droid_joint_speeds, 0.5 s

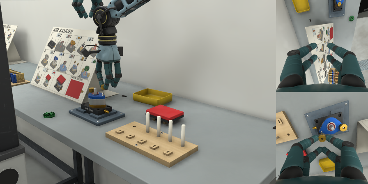R joints 83 17 -125 116 -114 61 -148, 281 -35 994, -1 0 -100, 25 97 -1, 14, tips 18 -15 131, 19 16 131, -19 6 130, -19 -5 130. L joints 103 60 -101 129 -85 87 -118, 373 191 1213, 0 0 -100, -99 10 0, 26, tips 19 21 131, 19 -21 131, -19 -21 131, -19 21 131. Torso joints 930. Base. Camera -324 -785 1258, 67 68 -29, 71 -70 -1

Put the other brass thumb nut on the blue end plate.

[-0.01, -0.01, -0.01, -0.02, -0.01, 0.00, 0.00, 1.00, 0.000, 0.000, 0.000, 0.000, 0.000, 0.000, 0.000, 0.000, 0.000, 0.000, 0.000, 0.000, 0.00, 0.00, 0.00, 0.00, 0.00, 0.00, 0.00, 0.77, 0.000, 0.000, 0.000, 0.000, 0.000, 0.000, 0.000, 0.000, 0.000, 0.000, 0.000, 0.000, 0.000, 0.000, 0.000, 0.000]
